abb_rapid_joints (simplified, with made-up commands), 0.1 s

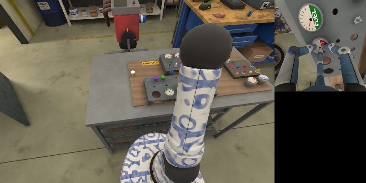R joints 4 23 -28 109 14 50 7, 439 -193 951, 0 0 -100, 69 -73 0, 18, tips 0 -19 144, 14 8 143, -14 8 143. Torso joints 525. Base. Camera 14 140 1541, 60 -9 -80, -14 -99 0
MoveAbsJ [4.2,23.5,-27.9,109.5,14.3,50.5,7.2], v10, fine, tool0;
g_MoveTo 18.3;
Set_thumb [0.0,-19.5,144.4];
Set_index [13.8,8.1,143.1];
Set_middle [-13.9,8.0,143.1];
Set_torso [525.2];
Set_base [0.0,0.0,0.0];

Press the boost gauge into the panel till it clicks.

MoveAbsJ [4.3,23.8,-27.8,109.6,14.5,50.1,7.0], v20, fine, tool0;
g_MoveTo 35.4;
Set_thumb [0.0,-25.6,146.6];
Set_index [22.3,13.2,146.4];
Set_middle [-22.4,13.1,146.4];
Set_base [-0.1,0.0,0.0];
